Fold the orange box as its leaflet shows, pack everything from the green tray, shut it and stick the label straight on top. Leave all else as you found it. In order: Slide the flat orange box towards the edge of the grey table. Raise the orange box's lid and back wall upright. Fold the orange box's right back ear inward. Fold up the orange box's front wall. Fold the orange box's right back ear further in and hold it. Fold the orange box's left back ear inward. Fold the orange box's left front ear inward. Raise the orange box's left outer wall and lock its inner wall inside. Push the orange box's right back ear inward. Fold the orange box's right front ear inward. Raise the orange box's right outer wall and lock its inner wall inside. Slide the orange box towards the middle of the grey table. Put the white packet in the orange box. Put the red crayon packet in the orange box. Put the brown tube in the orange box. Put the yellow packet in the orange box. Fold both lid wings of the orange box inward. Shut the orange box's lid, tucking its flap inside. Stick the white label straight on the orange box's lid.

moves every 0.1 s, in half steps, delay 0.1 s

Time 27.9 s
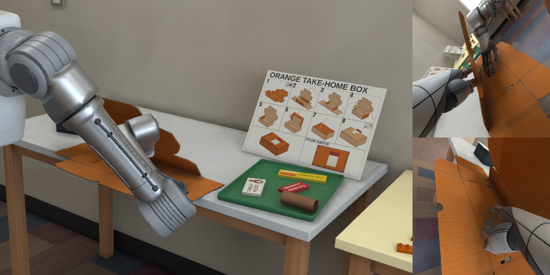C518 R456661627502600498482502598055t529591594i530655605m505669605r481656606e485627521 L410631689525596514416514552041t530395601i530343602m505334610r481346608e300595663

Ri496489510m501489512r502490511 L558484580489498499500i500501502
Ri495490510m500489513r501490510 L557498582488490501500
Ri494491509r501491510 L548514578488482505500i500501500
Rm499488513r500492508 L533520568489480508500i500500499
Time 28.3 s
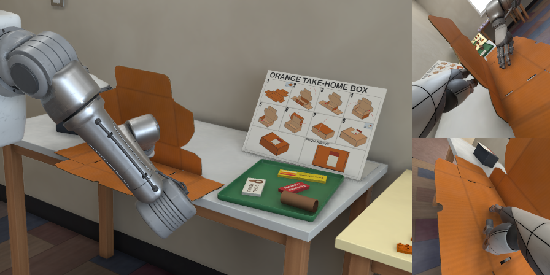C518 R456661627501600499482502598055t529591594i529654605m505669605r481656606e485627521 L420630704524597507414518547040t530395601i530344604m505334610r481346608e314593667

Rt500500501i495492509m499486516r500495505 L514516556492482507500i500500499
Rt500500502i496492508m500486515r500501499 L488508546496484509500
Rt500500501r501501498 L463498539496488512500i499501501
Rt500500499i498494507m502486516r502502497 L436488540497488514500
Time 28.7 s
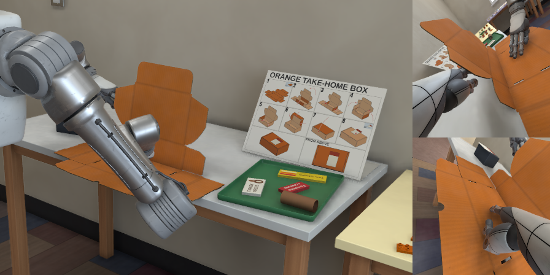C518 R456661626501600499481502598056t529591596i528656604m504670604r480658604e485627520 L421633715517599503408515535040t530395601i529345603m505334610r481346608e324590670

Ri499492508m503486516r502505493 L415484540497488519500
Ri500494507m503486516 L403482541496488521500
Ri500496504m503486516r501505493 L411480540495490520500
Rt500500501i500495505r499500500 L442488527498494513500
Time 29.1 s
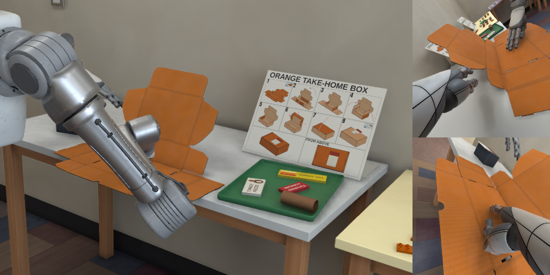C518 R456662626501600498482502598058t529591595i529657602m505672603r482663597e485627520 L400629724503600500404503527039t530395601i528345604m505334610r481345608e315583672

Rt500500502m502486516r499496505 L479496510499498506500
Rt500500501i498492509m501486516r499495506 L498500499
Rt500500499i497489512m500486516r500495506
R500518496m499486516r500493508 L499500497
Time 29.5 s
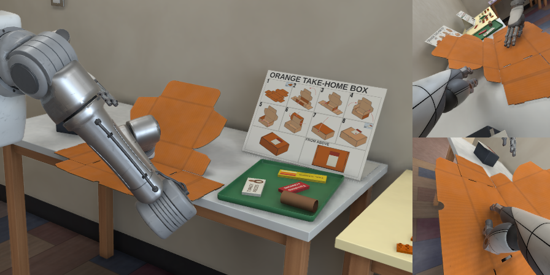C518 R456662626501600498482502598058t529591596i530657602m506672602r481660601e485627520 L397629725500600500403500526039t530395601i528345604m505334610r481345608e315582672

R500496504477504497500i496488512m498486516r500490511 L493500487
R499470511i496489512m498486516r500489512 L486500475
R502460510m498485515r500491510 L483502462e458504490
R503458504t500500502i499499501m498487513r500498502 L486502455
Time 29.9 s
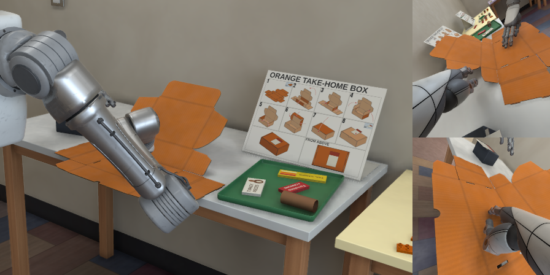C518 R455657628501600493483507598048t529591595i526647613m504663613r481650612e486625524 L395629722500600500403500526039t530395601i528345604m505334610r481345608e311583671

R514464498t500500501i502507493m500495505r500506494 L496504453
R532472494496496500500t500500499i503508491m501506494r500508492 L507508454501504503500
R565484490497488501500i502506494m501510490r500506494 L523514449502508505500
R597492485498482499500i501503497m501509491 L537520443502512505500
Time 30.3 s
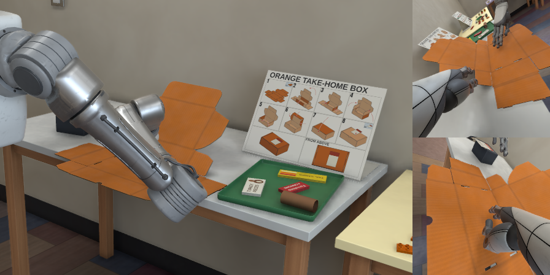C518 R460651628502599489481512598049t529591595i528653607m504659617r481655607e490621529 L395631713499600501404499528039t530395601i528345604m505334610r481345608e304584669

R622496483498480499500r500501499 L547524436503514508500
R633494479498478499500 L550526431504516509500
R639494477500476500500 L551528429504518509500
R638492479500476500500r500500499 L552528427503518508500
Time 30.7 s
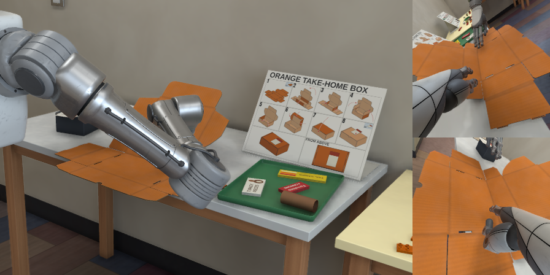C518 R486650624505599487466513593054t529591594i528655605m505665611r481657605e502610522 L405636701493600504408492537039t530395601i528345604m505334610r481345608e309588669

R639492480500476500500 L552526427503518508500
R637494481498476499500r500500499 L551528429504516509500
R623496487498480499500 L548528435504516509500
R607496500500484500500 L544530439504514506500
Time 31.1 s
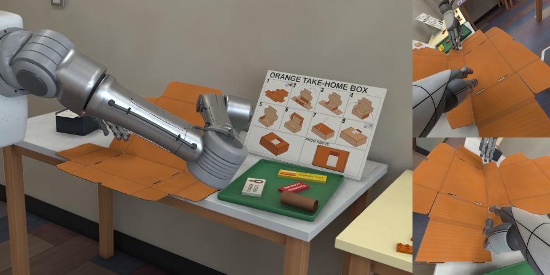C518 R517649621506599488449514585054t529591594i528655605m505665611r481657605e512595521 L417643685486599508414484549039t530395601i528345604m505334610r481345608e321593668

R587500523501492498500 L542534443503514504500
R568502543 L542540447503512504500
R547506550499502497500 L535538457503510504500
R529504546 L525534468501506503500
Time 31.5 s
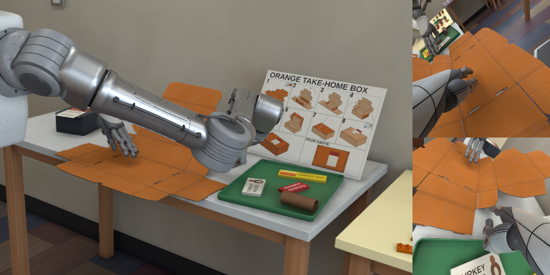C518 R532649626506599488446513583054t529591594i528655605m505665611r481656605e512592530 L425650675484598511419480555039t530395601i528345604m505334610r481345608e328596667

R500504540 L508532484502504501500
R475504537 L497532496
R459506538 L487538505
R459504538t500500501 L486546506r500498498
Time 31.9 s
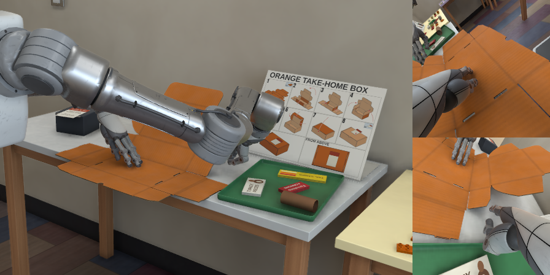C518 R532651635507599488447514584054t529591594i528655605m505665611r481656605e510591541 L427656673485598512420481557042t530395601i528345604m505330604r481344607e332599665

R464504522t500500502 L486544506r500499499
R476502499500498500500t500500501 L489538504i500501502m500507509r500501500
R479496470500494500500t500500499 L490530502i500504506r500501501
R477488448500490500500i502500499 Lm500510513
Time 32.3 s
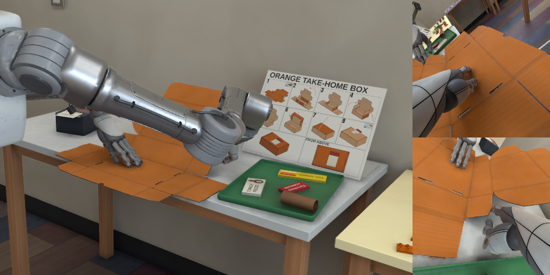C518 R525651638507599488446514583054t529591596i527655604m505665611r481656605e508593543 L426659673491599509420488558045t531395601i529341599m505326598r481339600e329602663

R468488435500490500500i505502496 Li500505506m500512515r500503503
R460490433i506502496 Li500507508m500513516r500503503
R452492438t500500501i505500499 Li500507508m500514518r500504504
R445490448499498502500t500500502i503498503 Lm500515518r500504504
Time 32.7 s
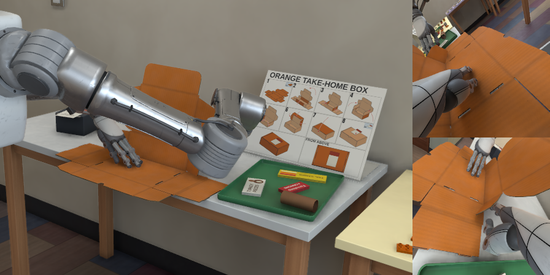C518 R518649624509599489442514581055t529591594i531657601m505665611r481656605e511595529 L427659673492599509420488558044t531395601i529342601m505327599r481340602e329602663

R436490466t500500501i500496506 Li500506508m500516519r499503502
R434488485t500500499i497495507 Li500507508m500517519r499502501
R433484509i495496506 Li500507508m500518520r499501500
R438484530i495499502 Li500506507m500519521r499501499
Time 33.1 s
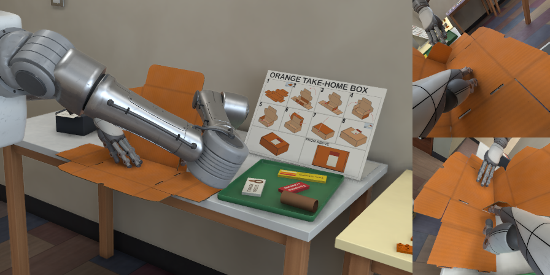C518 R506647618508599489442514580052t529591595i529652609m505665611r481656605e511596519 L427659673492599508419489558043t530395601i529343602m505328601r481342603e329602663

R447488552i498502498m501501499 Li500508509m500520522r499499497
R463496562t500500501i502505494m502502497 Lm500521522r499499497
R480498544t500500502m503503496 Lm500522523r499498496
R492500516t500500501i502503496m503503495 Lm500523524r499498495
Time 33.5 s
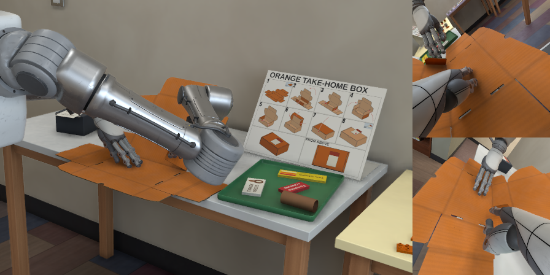C518 R496645629508599488442514580054t529591596i528654606m506666609r481656605e509598530 L427659673493599508420489558043t530395601i529343603m505328602r481341603e329602663

Rt500500499i501503496 Lm499524524r499497494
Rm499500499 Lm499525525r499497493
Rm497499503 Li500508509m500526526r499496492
Rm495495507 Lm500528527r500501500
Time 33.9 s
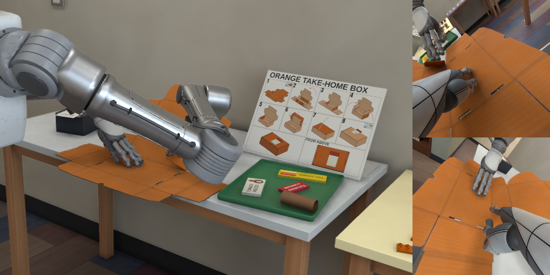C518 R496645629508599489442514580055t529591595i529656604m507667607r481656605e509598530 L427659673493599508419489558043t530395601i529344603m505329602r480339599e329602663

R500500504t500500501m494494508 L487528503m500529527r501504507
Rt500500502m496493508 Li500509509m500530528r501505508
Rt500500501m499497503
R499498502t500500499m503506493 Li500508507r500502502
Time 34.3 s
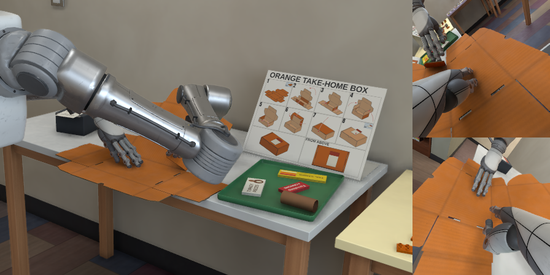C518 R496645629508599489442513580052t529591596i529656604m501661616r481656605e509598530 L427659673493599508419490558042t530395601i529345605m505330604r481342604e329602663

Rm507506493 Li500508507m500531527
Rm509506493 Lr500501502
R499500502m508505493
Rt500500501m503505492 Lm499532527
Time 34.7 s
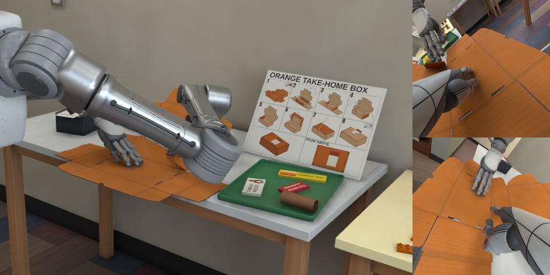C518 R496645629508599489442513580054t529591595i529656604m509666610r481656605e509598530 L428659673493599508419490558041t530395601i529346605m505330605r481343605e329602663

Rt500500502m497505492 Lr501500500
R510498494t500500501m490503495 Li500506507r500501501
R533492474500498500500t500500499m485497503
R543492459500496500500m486490511 Lr500500499
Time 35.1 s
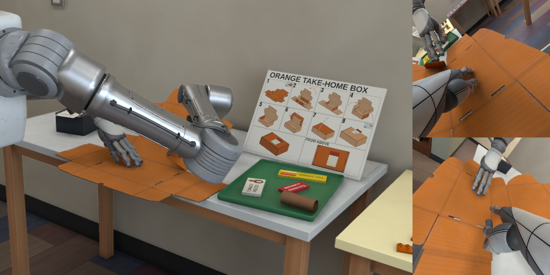C518 R499644627508599489441513580056t529591596i529656604m501670603r481656605e510597528 L428659673494600508419490558040t530395601i529346606m505331606r481343605e329602663

R526496457
R496504458502500501500m505496506 Lr500501501
R468512448504502504500t500500501m509502500 Li500506506r500501501
R444520437508502506500t500500502m509503498 Lr500500501
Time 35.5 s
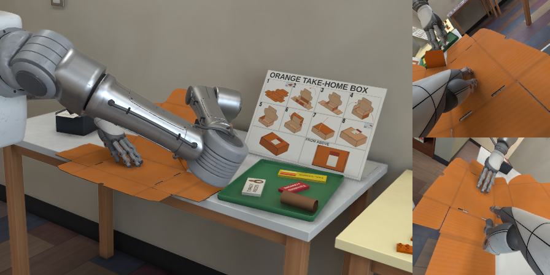C518 R500645617507599491440511580053t529591595i529656604m500663613r481656605e511597517 L428659673494600508420490559040t530395601i529346606m504331606r481344605e329602663

R430524430512502508500t500500501m506503497 Li500505506m500531526
R420530431514502512500t500500498m502501498
R413534437516504512500t500500498 Li500505505r500502502
R408536443518504513500 Li500506506r500503502
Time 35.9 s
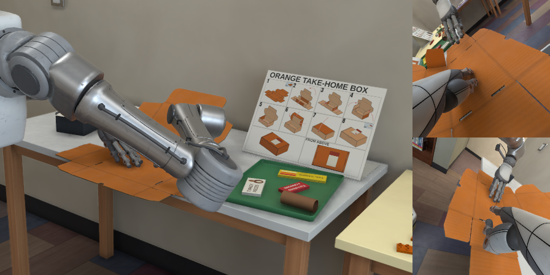C518 R486650605501600500441500581054t529591595i529656604m505665610r481656605e507601502 L427659673493599508419490558041t530395601i529346606m504331606r481343605e329602663

R407536445518504513500 Li500505505r500501501
R410536444520504514500t500500501 Lm500531526r500500499
R410536444520504514500t500500502e426542412 Li500504504
R413534446518504513500t500500501 Lr500500499
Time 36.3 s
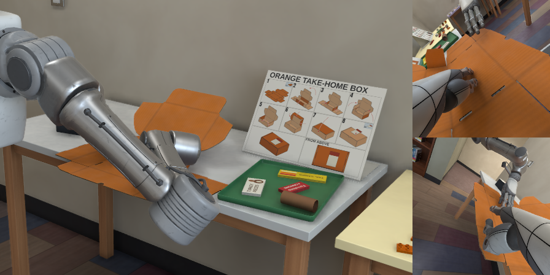C518 R465658592490598516445481582054t529591595i529656603m505665610r481656605e492611478 L428659673494599508419490558040t530395601i529346606m504331606r481344605e329602663

R421532452516504512500t500500499 Li500504504
R432536462514506512500
R448544474513508509500 Li500503504r500500501
R462556486513514506500
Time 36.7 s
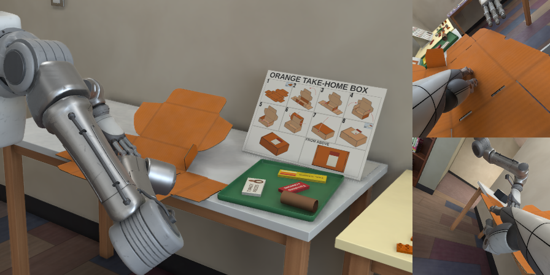C518 R451664584484595526450469581054t529591595i529656603m505665610r481656605e481615467 L427659673493599508419490558041t530395601i529346605m504331605r481344604e329602663

R470570492513518506500t500500501 Lm501531526
R479568501513520506500t500499502 Li500504504
R493548514507516504500t500500501e442534500 Li500505505
R508532529502514501500t500500499e457536519 Li501504504
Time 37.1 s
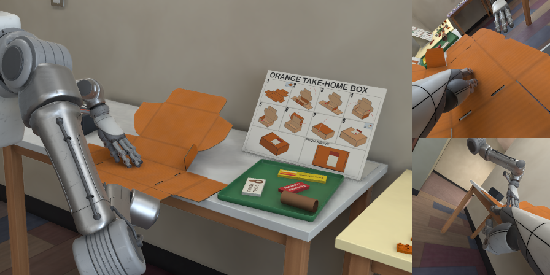C518 R446677583483591537462460583055t529590596i529656603m505665610r481656605e466622461 L427659673493599508419490558041t530395601i529345605m504331605r481343605e329602663

R517524542500514500500e464538531 Li501503503
R520520541500512500500e471534532
R514510529500508500500e479524525
R506494514t500500501e490510511 Li500503503m500531526
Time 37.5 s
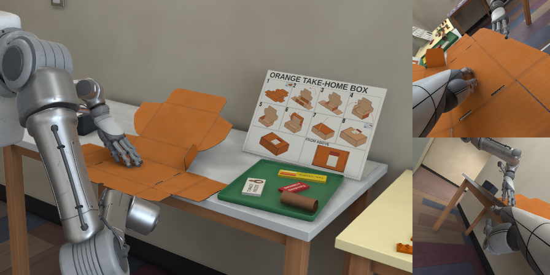C518 R450682592486591538470459586054t529591595i529656603m505665610r481656605e458630467 L427659673493599508419490558041t530395601i529345605m505330605r481343605e329602663

R502470501499498497500t500500502 Lr500501501
R503452495496492498500t500500501 Lm500530526
R508442497495488497500t500500499
R514436503495484497500r501501500
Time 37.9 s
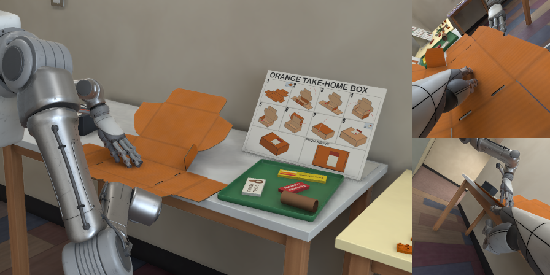C518 R451674591485592535466462586054t529591596i529656603m505665610r481655607e462628467 L427659673493599508419490558041t530395601i529345604m505330605r481343605e329602663

R521434508493480496500r501501500
R527436513492480494500r501503497 Lm500529526
R529438519487482491500t500500501r500504494
R527438522481486488500t500500502r499505493e573474556
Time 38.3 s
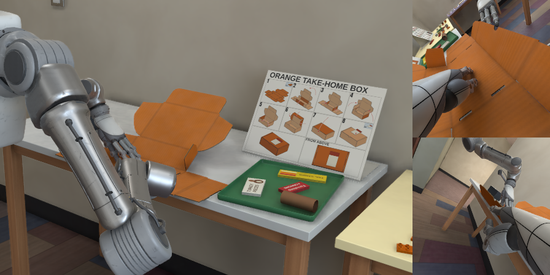C518 R455664592485595528455468583054t529591595i529656603m505665610r483654609e476622471 L427659673493599508419490558041t530395601i529345604m505330605r481343605e329602663

R528438525479488488500t500500501r496505493e569474563 Li500503504
R530442530481492488500t500500499r493505494 Lm501530526r500501502
R533448537481496488500t500500498r490505494
R534456544481498488500r488504494 Lr501501501
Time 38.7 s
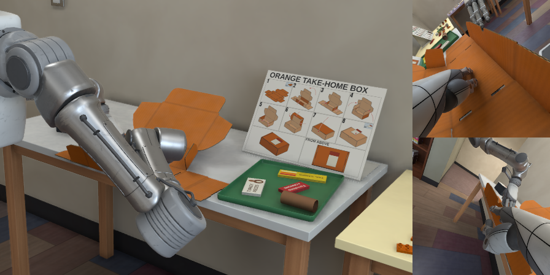C518 R462651598493599510445488583054t529591595i529656603m505665610r483651612e493615488 L427659673493599508419490558041t530395601i527345605m503331605r480343605e329602663

R536466549483500489500r487504494 Lm503529526r501504504
R539478553485502490500t500500501r488504493 Li502503503r501503503
R538494554487504491500t500500502r491504493 Li503503503m504529526r501501500
R532502547488504492500t500500501r496504493 Lr501501500
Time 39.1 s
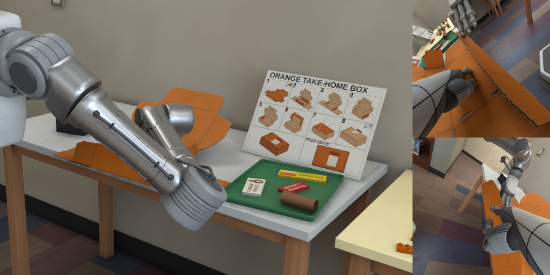C518 R470646607501600498444502583054t529591595i529656603m505665610r475654607e501610505 L427659673493599508419490557041t530395601i527345605m503331605r480344605e329602663

R518504527t500500499r502507491 Lm505530526
Rr508507493 Li503503503r501502502
Rr512501500
Rm498500501r506497505 Lm505530526
